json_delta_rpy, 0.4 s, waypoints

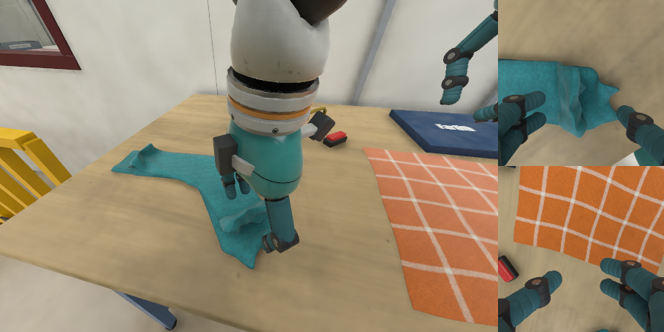R 499 -178 168, -1 1 -100, -93 -38 0, 37, tips 0 -27 145, 12 27 147, -12 26 147. L 332 68 48, 10 10 -99, -70 -70 -14, 69, tips 0 44 145, 12 -43 147, -12 -43 146. Base. Head 18 39. Camera 190 26 249, 74 24 -63, 31 -95 0

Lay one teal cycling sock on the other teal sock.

{"right": {"position": {"x": 0.0, "y": 0.2, "z": 0.0}, "grip": 0.30, "thumb": {"thumb_x": 0.0, "thumb_y": -0.5, "thumb_z": 0.4}, "middle": {"middle_x": 0.0, "middle_y": 0.1, "middle_z": -0.1}}, "left": {"position": {"x": 0.0, "y": -0.5, "z": -29.7}, "rotation": {"roll": -0.1, "pitch": 0.1, "yaw": 0.0}, "grip": 0.56, "thumb": {"thumb_x": 0.0, "thumb_y": 0.8, "thumb_z": -0.1}, "index": {"index_x": 0.0, "index_y": -0.1, "index_z": -0.1}, "middle": {"middle_x": 0.0, "middle_y": -0.7, "middle_z": -0.2}}, "head": {"pan": -0.1, "tilt": -0.1}}
